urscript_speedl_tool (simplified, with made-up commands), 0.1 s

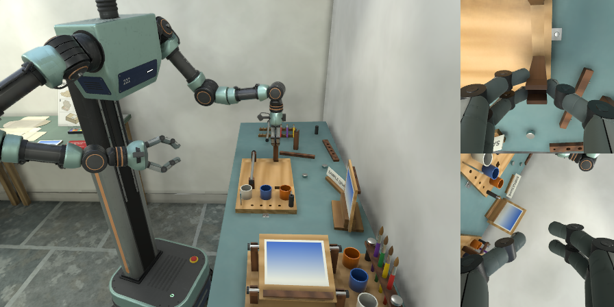R -205 456 858, 90 19 39, -4 -85 52, 26, tips 0 -22 146, 12 21 147, -12 21 147. L 171 642 1268, -1 100 -4, 18 4 98, 15, tips 0 16 145, 12 -16 146, -12 -15 147. Base. Camera 767, -3 48 88, 100 6 0

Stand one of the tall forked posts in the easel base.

right: speedl(in_tool([0.000, 0.000, 0.000, 0.00, 0.00, 0.00]), a=5)
right: rq_move(203)
right: set_thumb([0.000, 0.000, 0.000])
right: set_index([0.000, 0.000, 0.000])
right: set_middle([0.000, 0.000, 0.000])
left: speedl(in_tool([-0.011, -0.007, 0.023, 0.00, 0.00, 0.00]), a=5)
left: rq_move(255)
left: set_thumb([0.000, 0.000, 0.000])
left: set_index([0.000, 0.000, 0.000])
left: set_middle([0.000, 0.000, 0.000])
set_base([0.000, 0.000, 0.00])
